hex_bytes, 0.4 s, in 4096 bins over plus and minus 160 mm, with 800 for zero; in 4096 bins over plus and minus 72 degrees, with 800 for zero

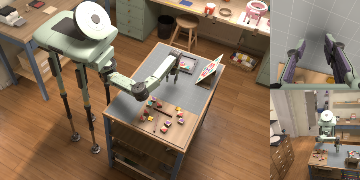R 298 1376 1312, 1 100 1, 99 0 -17, 44. Base. Camera 1455, 2 75 66, 100 -2 0

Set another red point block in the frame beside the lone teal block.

2C366A800801800755A2F800800800
